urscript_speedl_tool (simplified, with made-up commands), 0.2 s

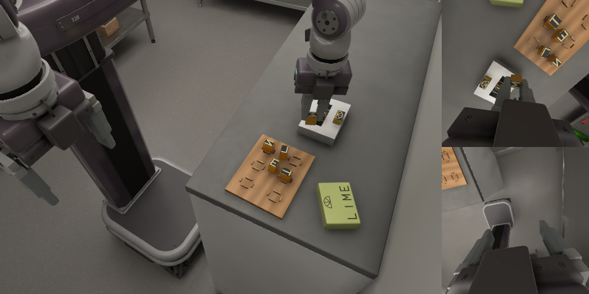R -212 341 238, 0 100 0, -53 0 -85, 94. L 169 495 464, 0 100 -1, -99 0 10, 21. Camera 577, -4 79 61, 100 5 0

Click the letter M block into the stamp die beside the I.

right: speedl(in_tool([0.001, -0.002, 0.000, 0.00, 0.00, 0.00]), a=5)
right: rq_move(0)
left: speedl(in_tool([-0.173, -0.097, 0.008, -0.01, -0.02, 1.33]), a=5)
left: rq_move(255)
